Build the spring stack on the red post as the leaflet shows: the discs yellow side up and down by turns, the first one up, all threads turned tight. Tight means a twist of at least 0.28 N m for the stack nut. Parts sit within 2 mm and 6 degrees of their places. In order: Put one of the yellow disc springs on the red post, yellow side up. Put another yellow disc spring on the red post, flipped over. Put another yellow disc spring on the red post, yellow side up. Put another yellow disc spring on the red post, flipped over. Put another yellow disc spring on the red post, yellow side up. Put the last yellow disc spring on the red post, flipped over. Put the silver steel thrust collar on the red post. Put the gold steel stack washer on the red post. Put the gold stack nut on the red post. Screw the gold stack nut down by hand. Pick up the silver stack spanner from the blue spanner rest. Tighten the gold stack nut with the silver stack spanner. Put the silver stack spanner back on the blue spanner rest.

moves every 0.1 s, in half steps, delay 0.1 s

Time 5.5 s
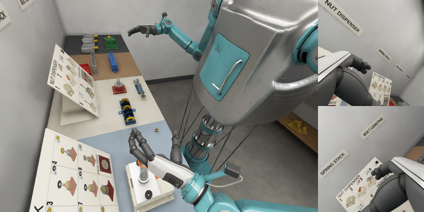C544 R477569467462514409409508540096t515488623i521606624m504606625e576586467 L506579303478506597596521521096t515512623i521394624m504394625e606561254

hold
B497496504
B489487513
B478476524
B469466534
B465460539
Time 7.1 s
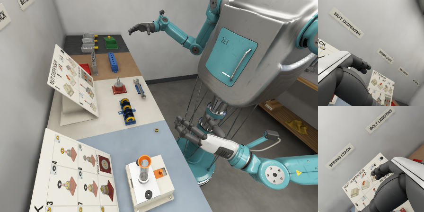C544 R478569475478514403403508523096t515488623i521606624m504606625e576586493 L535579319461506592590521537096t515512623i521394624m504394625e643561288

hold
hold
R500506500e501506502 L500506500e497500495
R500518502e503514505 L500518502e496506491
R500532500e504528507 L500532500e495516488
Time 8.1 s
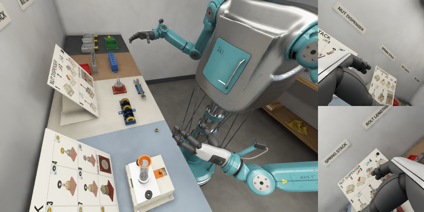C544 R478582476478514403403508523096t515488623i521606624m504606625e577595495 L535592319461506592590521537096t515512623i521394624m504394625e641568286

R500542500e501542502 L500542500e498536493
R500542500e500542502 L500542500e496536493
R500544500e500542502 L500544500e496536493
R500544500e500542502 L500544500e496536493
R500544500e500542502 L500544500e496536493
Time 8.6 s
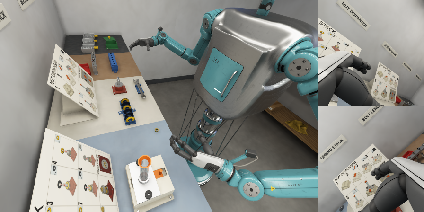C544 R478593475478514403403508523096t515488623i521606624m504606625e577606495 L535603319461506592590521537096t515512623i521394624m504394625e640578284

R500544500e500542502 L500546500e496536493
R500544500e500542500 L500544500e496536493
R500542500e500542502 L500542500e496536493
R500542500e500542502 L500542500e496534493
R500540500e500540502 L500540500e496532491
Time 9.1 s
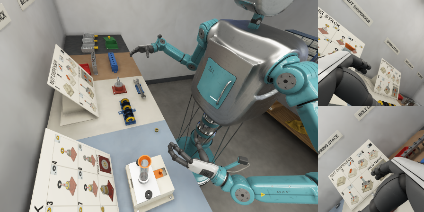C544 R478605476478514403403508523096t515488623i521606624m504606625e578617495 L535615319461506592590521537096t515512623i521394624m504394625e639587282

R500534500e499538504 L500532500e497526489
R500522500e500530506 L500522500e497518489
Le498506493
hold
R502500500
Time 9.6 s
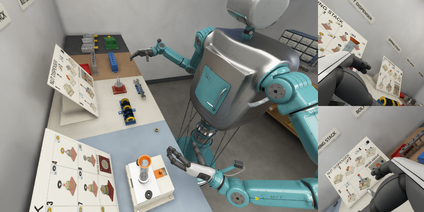C544 R478610476478514403403508523096t515488623i521606624m504606625e578625496 L535620318461506592590521537096t515512623i521394624m504394625e638592280

hold
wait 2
Rm500499500
Ri498500500m500485500
Ri496500500m500453485
Ri495500500m501445465
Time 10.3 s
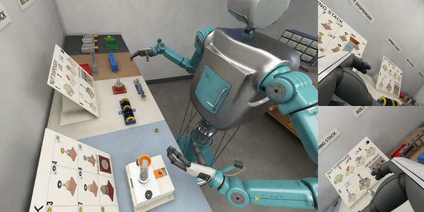C544 R478611476478514403403508523096t515488623i521606624m504603625e578625496 L535621319461506592590521537096t515512623i521394624m504394625e638592280

Rm502458453
Ri498500500m502482464
hold
Rm501498494
Rm500499498
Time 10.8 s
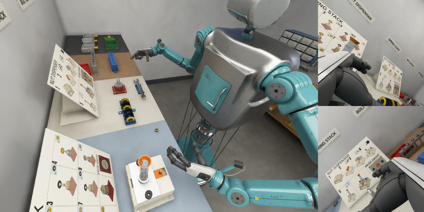C544 R478611476478514403403508523072t515488623i516605624m506544576e578625496 L535621319461506592590521537096t515512623i521394624m504394625e638592280

R498502491508500502500t500505501i499495501
R494506476524498504500t500511501i499489501
R490508465536496505500t500512501i500488501
R489510460540496504500t500511499i500487495
R490510458540496504500t500510494i500487488
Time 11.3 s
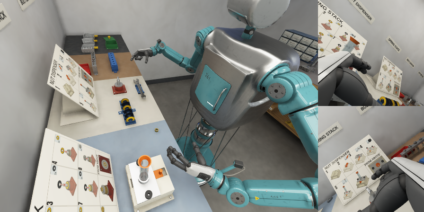C544 R477612471479527406403503522057t515497624i515595625m506543574e577624498 L535621319461506592590521537096t515512623i521394624m504394625e638592280

R490510456540496506500t500512487i500490487
R492510457540496506500t500510486i500497492
R490510458540496506500t499503494i500498495
R490510458540496506500t499501498i500498498
R490510456540498506500t500503500i501495498m500500499
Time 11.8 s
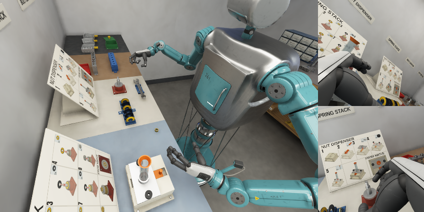C544 R474616461480558421402491518034t515513611i515581612m506543574e573621502 L535621319461506592590521537096t515512623i521394624m504394625e638592280

R490510456540498506500t501501497i500500499m500501500
R490512456540496504500m500501500
R490512456542496504500m500500501
R490512456540496506500
R490512456540496506500
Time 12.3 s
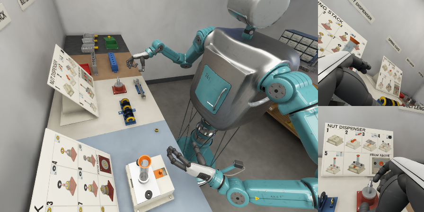C544 R472620451479582446402481510033t516514609i515579610m506544574e564619504 L535621319461506592590521537096t515512623i521394624m504394625e638592280

R493512455540496506500
R491514454540496506500m500500499
R490514456540496506500
R490514456540496504500
R491514454540496504500
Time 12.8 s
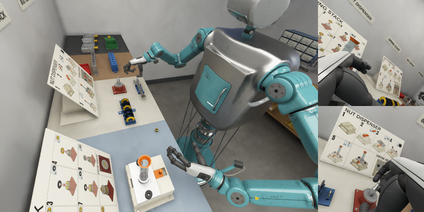C544 R469624440476594477403475498033t516514609i515580610m506544574e549619499 L535621319461506592590521537096t515512623i521394624m504394625e638592280

R491516454540496506500
R493516455540496506500
R493516455540496506500
R491514452540496506500
R491516454540496506500
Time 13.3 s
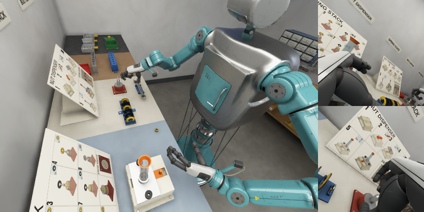C544 R467628430471595511405473486033t516514609i515580610m506544574e536620487 L535621319461506592590521537096t515512623i521394624m504394625e638592280

R491518454540496504500
R493518455540496504500
R493518455540496506500
R492522457540496506500
R490530456540496506500
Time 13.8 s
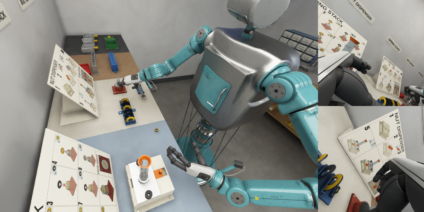C544 R464632420466584543407476473033t516514609i515580610m506544574e528620471 L535621319461506592590521537096t515512623i521394624m504394625e638592280

R493538463532496504500
R496544474522496501500
R499536487510498500500
R499520496
R500506500500500500500
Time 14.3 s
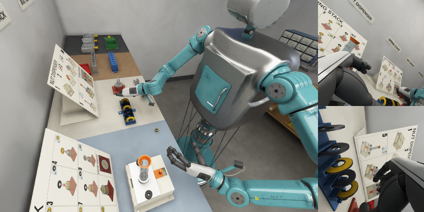C544 R463640413462569561408481465033t516514609i515580610m506544574e526620460 L535621319461506592590521537096t515512623i521394624m504394625e638592280

hold
R500500500
R498502500
R494518500
R489534501
R491544502
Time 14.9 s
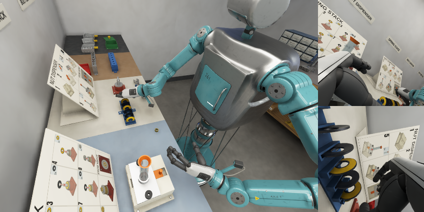C544 R462642413462569561408481465033t516514609i515580610m506544574e526620460 L535621319461506592590521537096t515512623i521394624m504394625e638592280

R498544500
R500536500
R500526500
R500514500
hold
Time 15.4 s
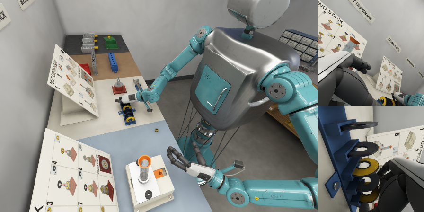C544 R461652413462569562408481465033t516514609i515580610m506544574e529622460 L535621319461506592590521537096t515512623i521394624m504394625e638592280

hold
hold
Rt501505497i501495498
hold
Rt500503498
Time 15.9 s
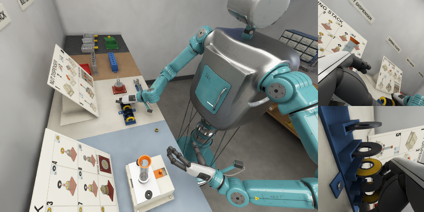C544 R461653413462569561408481465032t516515608i516579609m506544574e529622460 L535621319461506592590521537096t515512623i521394624m504394625e638592280

Rt499499500i500495499
Rt499501500i500497499
Rt500504500i501496499m500500497
Rt500505499
Rm500500497
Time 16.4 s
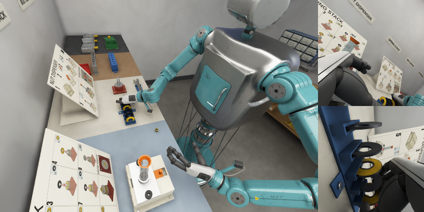C544 R461653413462569561408481465029t516515608i516575608m506544573e529622460 L535621319461506592590521537096t515512623i521394624m504394625e638592280

Rt500504499i500497499m500500497
Rm500500497
Rm500500497
Rm500500497
Rm500500497
Rm500500497
Rm500501498
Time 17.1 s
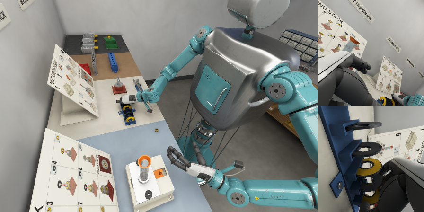C544 R461652413462569561408481465029t516515608i516575608m506544566e529622460 L535621319461506592590521537096t515512623i521394624m504394625e638592280

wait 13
Ri500498499
hold
hold
hold
hold
hold
hold
hold
hold
Rt500504498
Ri500498500
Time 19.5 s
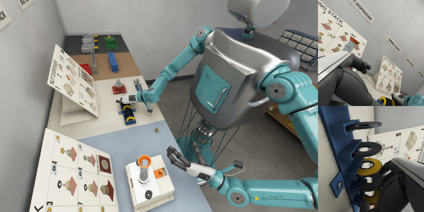C544 R461652413462569561408481465029t516515608i516575607m506545564e529622460 L535621319461506592590521537096t515512623i521394624m504394625e638592280

hold
Ri500497500
hold
hold
hold
hold
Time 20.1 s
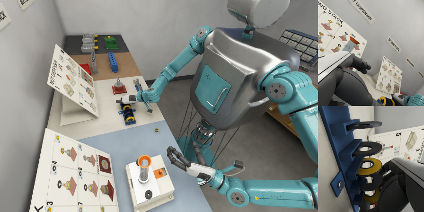C544 R462653413462569561408481465029t516516608i516575608m506545564e529622460 L535621319461506592590521537096t515512623i521394624m504394625e638592280

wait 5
R498494500
R498488500e491494502
R498482500t500505498i501495498
R500480500i501494498
R500472502494500499500
R497458503487498495500
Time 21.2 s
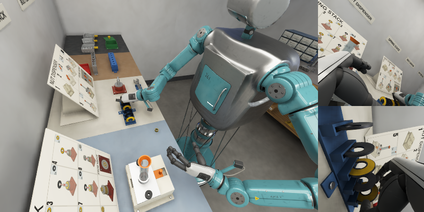C544 R461649413462569561408481465026t516518607i516574608m506545564e528621460 L535621319461506592590521537096t515512623i521394624m504394625e638592280

R495452511478498488500t500502500i500498500
R491456518471498485500t500500501i499502501m500499510
R490464524467498484500t500499501i500501501
R491478518474498487500t500501500i499502501m500500506
Rm500500502
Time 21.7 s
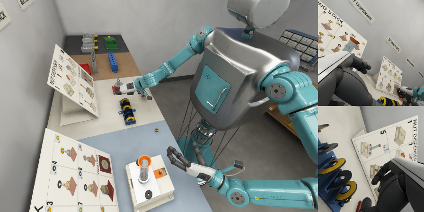C544 R460639415469584545407483467020t516521606i517570607m506543572e526619467 L535621319461506592590521537096t515512623i521394624m504394625e638592280

Ri500501500m500500501
R500500500 L500500500
R500500500500500500500 L500500500
hold
Rt500499500
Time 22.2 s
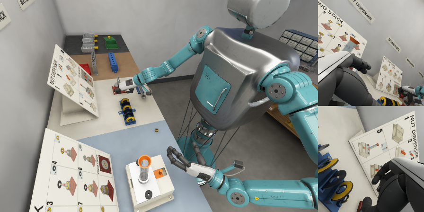C544 R459638416471587540407484467019t516523606i517571607m506544574e526619469 L535621319461506592590521537096t515512623i521394624m504394625e638592280

hold
hold
hold
hold
hold
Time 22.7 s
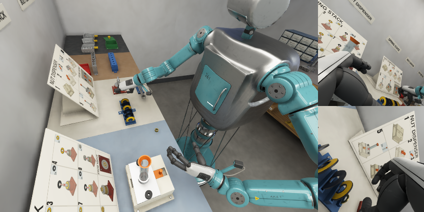C544 R459638416471587540407484467020t516522606i517571607m506544574e526619469 L535621319461506592590521537096t515512623i521394624m504394625e638592280

hold
hold
Rt500497500i499504500
Rt499492503i498509502
Ri499508502
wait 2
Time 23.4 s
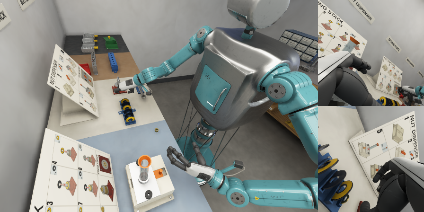C544 R459638416471587540407484467031t515515609i516579609m506544574e526619469 L535621319461506592590521537096t515512623i521394624m504394625e638592280

hold
R500502498502500499500
R502512492513500497500
R505522487525500498500
R506526485530500497500
R506528485530500495500
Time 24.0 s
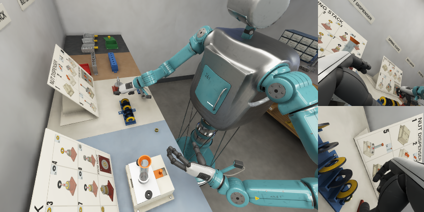C544 R460641415472582550407489466032t515514609i516580609m506544574e525619465 L535621319461506592590521537096t515512623i521394624m504394625e638592280

R504526484530500495500
R505522487528500497500
R504512493
R502506499504500499500
hold
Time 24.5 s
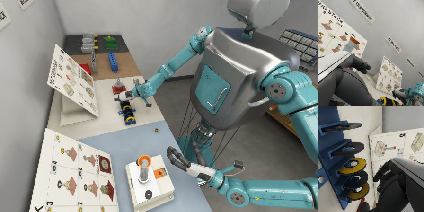C544 R461646413474571566406499465032t515514609i516580609m506544574e524618456 L535621318461506592590521537096t515512623i521394624m504394625e638592280

R500500500
hold
R500510500
R500526500
R500534500
R500528500
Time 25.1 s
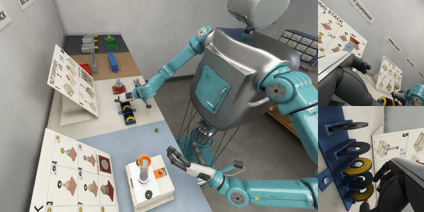C544 R461649413475571566406499465032t515514609i516580609m506544574e525619456 L535621319461506592590521537096t515512623i521394624m504394625e638592280

R500516500
R500508500
hold
hold
Rt500500499i500499499
Rt501504497i501495498
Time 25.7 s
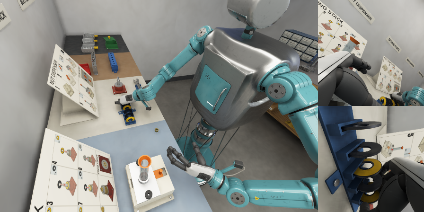C544 R461653413475571566406499465032t515514609i516580609m506544574e526620456 L535621319461506592590521537096t515512623i521394624m504394625e638592280

hold
Rt501504498i501496499
Rt500504500i500498500
Rt500502499i500497499m500500499
Rt500504499i500496498m500500497
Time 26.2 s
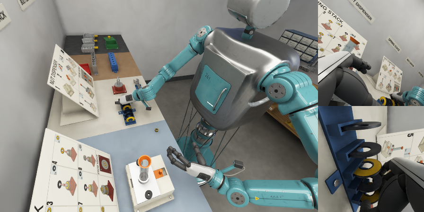C544 R461652413475571566406499465027t516518607i516576608m506544574e526620456 L535621319461506592590521537096t515512623i521394624m504394625e638592280

R500494500
R500486500i501495499m500500497
R500480500m500500497
R500480500m500500497
R498470501494500499500
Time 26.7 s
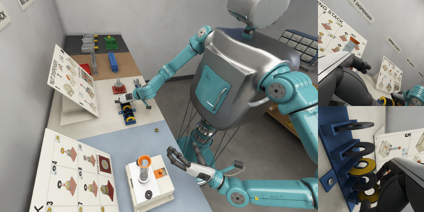C544 R461650413475571566406499465027t517518607i516576608m506544570e525620456 L535621319461506592590521537096t515512623i521394624m504394625e638592280

R497456505487500495500m500500497
R495450511478500490500
R491456518470500488500e489490534
R488466524464500487500m500501498
R487474528464500487500
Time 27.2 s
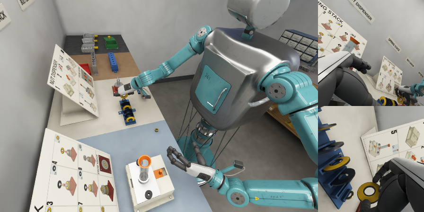C544 R460640415480583552406499465027t517518607i517576608m506544566e523618461 L535621318461506592590521537096t515512623i521394624m504394625e638592280

R489480528465500485500
R487482528465500485500
R486484530464500487500
R486486530464500487500
R486488530464500487500
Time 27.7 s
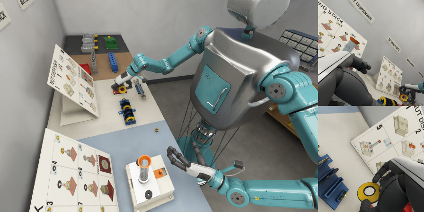C544 R457635421491597522406500465027t517518607i517576608m506545565e524617471 L535621319461506592590521537096t515512623i521394624m504394625e638592280

R485486529464500487500
R486488530464500487500
R486488530464500487500
R486488532464500487500
R486488532464500487500
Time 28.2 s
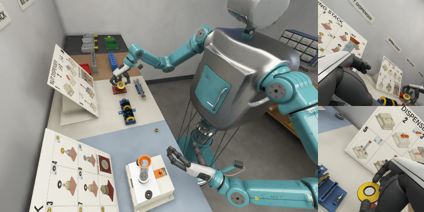C544 R454632427503599490406499465027t517518607i517576608m506545565e527617478 L535621319461506592590521537096t515512623i521394624m504394625e638592280

R486492533465500485500
R486492533465500485500
R483492537464500487500
R482496541464500487500
R480500547464500487500
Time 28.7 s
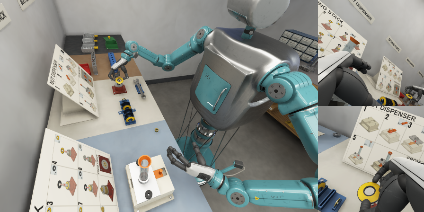C544 R450630435515590459407500464027t517518607i517576608m506545565e528616482 L535621319461506592590521537096t515512623i521394624m504394625e638592280

R478504554464500487500
R478508556468500488500
R478512556474500489500
R484518541483502494500
R493522519
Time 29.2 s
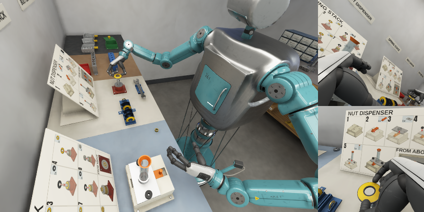C544 R445631448524573436407500464027t517518607i517576608m506545565e525613485 L535621319461506592590521537096t515512623i521394624m504394625e638592280

R499526504
R500524500
R500520500
R502514500
R500510498
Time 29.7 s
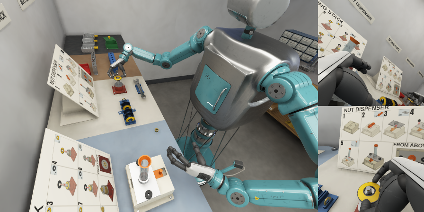C544 R445636449524572435406500465027t517518607i517576608m506545565e525613484 L535621319461506592590521537096t515512623i521394624m504394625e638592280

R500506498
R500504500
hold
hold
R500500500
R500504500496500499500
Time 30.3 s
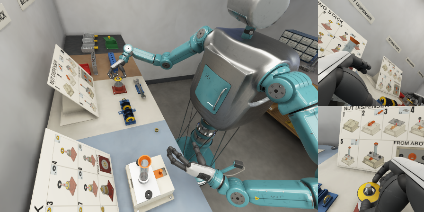C544 R445638449524572435406500465027t517518607i517576608m506545565e526613484 L535621319461506592590521537096t515512623i521394624m504394625e638592280

R500508500492500500500
R500508500
R500506500
R500504500
R500504500
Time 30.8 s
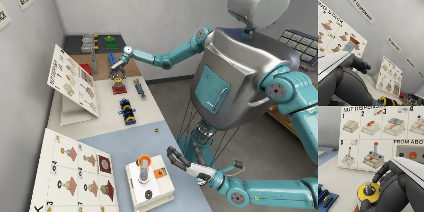C544 R445639449524570432406499465027t517518607i517576608m506545565e526614484 L535621319461506592590521537096t515512623i521394624m504394625e638592280

R500504500
hold
R500502500
hold
hold
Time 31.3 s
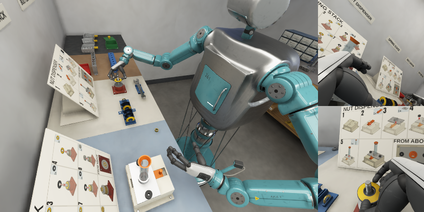C544 R445640449524570432406499465027t517518607i517576608m506545565e526614483 L535621319461506592590521537096t515512623i521394624m504394625e638592280

hold
R500494498513500505500
R501490496524500510500
R502494499520500509500
hold
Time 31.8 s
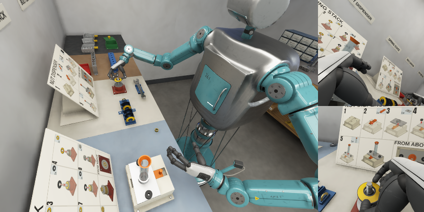C544 R445639449521577440406498465027t517518607i517576608m506545565e527614484 L535621319461506592590521537096t515512623i521394624m504394625e638592280

R500502500
R498504500t499503499
hold
R500502500
hold
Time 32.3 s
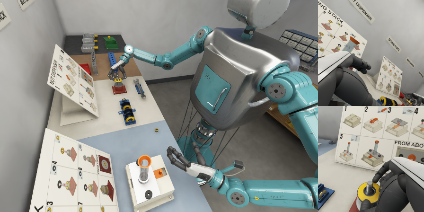C544 R445640449520578441406498465027t516518607i516577608m506545565e527615485 L535621319461506592590521537096t515512623i521394624m504394625e638592280

hold
R500506500
R500514500
R500522500
R500524500
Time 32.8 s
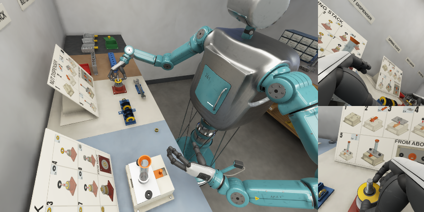C544 R445642449520578441406498465027t516518607i517577608m506545565e528615484 L535621319461506592590521537096t515512623i521394624m504394625e638592280

R500526500
R500524500
hold
R500504500
R500500500
